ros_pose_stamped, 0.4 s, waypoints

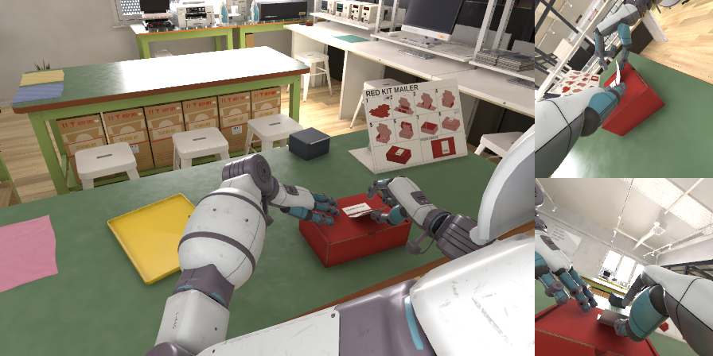R 587 -118 133, 73 1 -68, 67 -22 71, 17, tips 21 32 153, 23 85 155, 9 54 93. L 677 65 67, 22 -11 -97, 10 99 -9, 33, tips 72 -128 91, 38 -174 123, 7 -188 128. Base. Camera 54 486 685, 75 -41 -53, -48 -88 -1
right_pose: {position: {x: 0.5865, y: -0.1182, z: 0.1333}, orientation: {x: 0.716, y: 0.573, z: 0.315, w: 0.244}}
right_gripper: {position: 0.0169}
right_thumb: {thumb_x: 0.0210, thumb_y: 0.0321, thumb_z: 0.1531}
right_index: {index_x: 0.0225, index_y: 0.0848, index_z: 0.1547}
right_middle: {middle_x: 0.0088, middle_y: 0.0541, middle_z: 0.0926}
left_pose: {position: {x: 0.6774, y: 0.0653, z: 0.0668}, orientation: {x: 0.043, y: 0.991, z: -0.050, w: 0.116}}
left_gripper: {position: 0.0326}
left_thumb: {thumb_x: 0.0724, thumb_y: -0.1279, thumb_z: 0.0914}
left_index: {index_x: 0.0382, index_y: -0.1739, index_z: 0.1232}
left_middle: {middle_x: 0.0069, middle_y: -0.1879, middle_z: 0.1275}
base: {forward: 0.0000, left: 0.0000, turn_left: 0.000}

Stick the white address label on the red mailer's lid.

right_pose: {position: {x: 0.5909, y: -0.1178, z: 0.1333}, orientation: {x: 0.746, y: 0.593, z: 0.245, w: 0.180}}
right_thumb: {thumb_x: 0.0212, thumb_y: 0.0322, thumb_z: 0.1528}
right_index: {index_x: 0.0227, index_y: 0.0842, index_z: 0.1545}
right_middle: {middle_x: 0.0088, middle_y: 0.0542, middle_z: 0.0924}
left_pose: {position: {x: 0.6697, y: 0.0609, z: 0.0472}, orientation: {x: 0.043, y: 0.991, z: -0.050, w: 0.116}}
left_gripper: {position: 0.0345}
left_thumb: {thumb_x: 0.0722, thumb_y: -0.1280, thumb_z: 0.0913}
left_index: {index_x: 0.0374, index_y: -0.1759, index_z: 0.1201}
left_middle: {middle_x: 0.0070, middle_y: -0.1886, middle_z: 0.1262}
base: {forward: 0.0000, left: -0.0001, turn_left: 0.000}
